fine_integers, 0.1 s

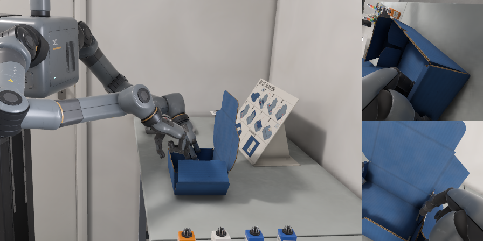R 530 -131 140, 0 18 -98, 96 27 5, 33, tips 21 20 123, 28 94 124, 6 44 72, -13 41 67. L 563 123 35, 42 20 -89, -28 96 8, 4, tips 17 -36 123, 24 -57 123, 6 -57 122, -14 -43 57. Base. Camera 756 -1373 600, -16 95 -27, 98 17 5
53011,-13071,13952,-18251,-24111,-2149,3303,2119,1962,12284,2788,9380,12425,560,4449,7209,-1313,4053,6658,56314,12289,3480,-3541,26553,2017,428,1668,-3623,12344,2448,-5736,12281,560,-5667,12223,-1357,-4306,5659,0,0,0

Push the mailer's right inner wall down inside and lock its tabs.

53176,-13314,14824,-18238,-24086,-2108,4127,1868,856,12384,2788,8978,12525,560,4449,7411,-1315,4047,6632,56330,12289,2887,-3582,26650,1941,0,1948,-5874,11450,2379,-5199,12079,560,-5166,11986,-1349,-4237,5643,-7,0,-1
